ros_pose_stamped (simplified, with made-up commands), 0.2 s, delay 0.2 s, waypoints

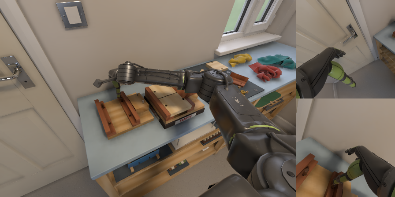R 644 -132 95, 29 0 -96, 96 3 29, 96, tips 24 -11 123, 24 106 124, 6 106 125, -10 40 66, -21 39 59. L 479 331 317, 0 -1 -100, -100 0 0, 96, tips 15 12 123, 21 -106 124, 4 -106 125, -13 -107 122, -28 -104 102. Base. Camera 97 -36 514, 65 -33 -69, -45 -89 0
right_pose: {position: {x: 0.6444, y: -0.1324, z: 0.0950}, orientation: {x: 0.689, y: 0.710, z: 0.101, w: 0.104}}
right_gripper: {position: 0.0960}
right_thumb: {thumb_x: 0.0240, thumb_y: -0.0111, thumb_z: 0.1231}
right_index: {index_x: 0.0239, index_y: 0.1057, index_z: 0.1243}
right_middle: {middle_x: 0.0060, middle_y: 0.1063, middle_z: 0.1251}
right_ring: {ring_x: -0.0096, ring_y: 0.0403, ring_z: 0.0658}
right_little: {little_x: -0.0213, little_y: 0.0389, little_z: 0.0593}
left_pose: {position: {x: 0.4794, y: 0.3309, z: 0.3173}, orientation: {x: 0.706, y: -0.708, z: 0.000, w: 0.003}}
left_gripper: {position: 0.0960}
left_thumb: {thumb_x: 0.0153, thumb_y: 0.0121, thumb_z: 0.1230}
left_index: {index_x: 0.0211, index_y: -0.1057, index_z: 0.1242}
left_middle: {middle_x: 0.0040, middle_y: -0.1062, middle_z: 0.1253}
left_ring: {ring_x: -0.0125, ring_y: -0.1069, ring_z: 0.1215}
left_little: {little_x: -0.0281, little_y: -0.1044, little_z: 0.1022}
base: {forward: 0.0000, left: 0.0000, turn_left: 0.000}

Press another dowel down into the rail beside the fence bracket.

right_pose: {position: {x: 0.6445, y: -0.1327, z: 0.0952}, orientation: {x: 0.687, y: 0.711, z: 0.104, w: 0.106}}
right_thumb: {thumb_x: 0.0150, thumb_y: -0.0118, thumb_z: 0.1231}
right_index: {index_x: 0.0240, index_y: 0.1057, index_z: 0.1244}
right_middle: {middle_x: 0.0061, middle_y: 0.1067, middle_z: 0.1248}
right_ring: {ring_x: -0.0096, ring_y: 0.0403, ring_z: 0.0656}
right_little: {little_x: -0.0211, little_y: 0.0389, little_z: 0.0594}
left_pose: {position: {x: 0.4790, y: 0.3308, z: 0.3175}, orientation: {x: 0.706, y: -0.708, z: 0.001, w: 0.003}}
left_thumb: {thumb_x: 0.0149, thumb_y: 0.0115, thumb_z: 0.1231}
base: {forward: 0.0000, left: -0.0007, turn_left: -0.001}
